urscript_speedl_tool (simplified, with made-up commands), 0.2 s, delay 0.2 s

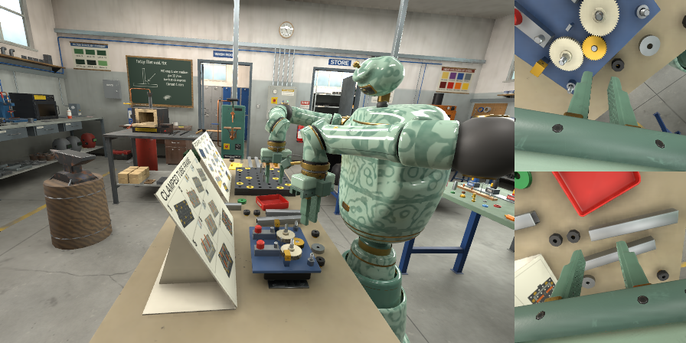R 80 277 876, 0 100 -1, 100 0 7, 40. L 150 278 558, 1 100 -1, 83 0 56, 21. Base. Camera 1264, 1 27 96, 100 -5 0

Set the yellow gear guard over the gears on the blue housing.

right: speedl(in_tool([0.000, 0.000, 0.000, 0.00, 0.00, 0.00]), a=5)
right: rq_move(161)
left: speedl(in_tool([0.000, 0.000, 0.000, 0.00, 0.00, 0.00]), a=5)
left: rq_move(207)
set_base([0.069, -0.287, 0.00])
